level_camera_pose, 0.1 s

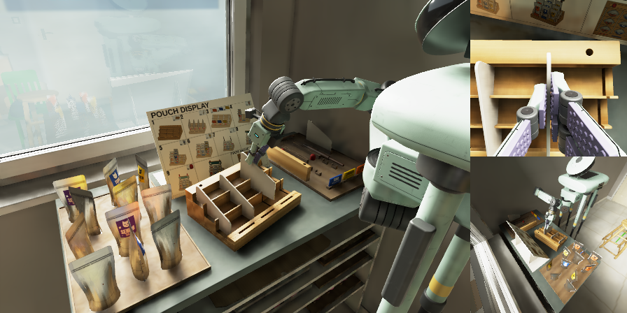R 51 425 774, -31 90 31, 72 0 70, 3. Base. Camera 585, 0 48 88, 100 0 0
R513606444469590531572500570003 B500500500

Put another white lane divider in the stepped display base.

R513612444469590531571500570000
